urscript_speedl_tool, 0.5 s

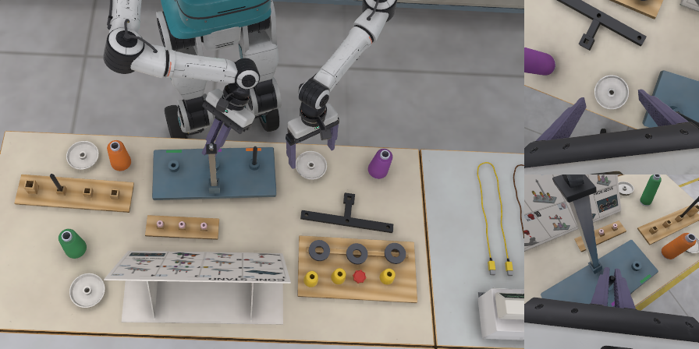R -84 1548 774, -36 82 -44, -77 0 63, 11. L 200 1609 804, 8 99 -15, -88 0 -47, 116. Base. Camera 1677, 3 91 42, 100 -4 0

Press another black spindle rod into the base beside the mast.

speedl(in_tool([-0.023, 0.000, 0.033, 0.00, 0.00, 0.00]), a=5) # right
rq_move(241) # right
speedl(in_tool([0.000, 0.000, 0.000, 0.00, 0.00, 0.00]), a=5) # left
rq_move(24) # left
set_base([0.000, 0.000, 0.000])
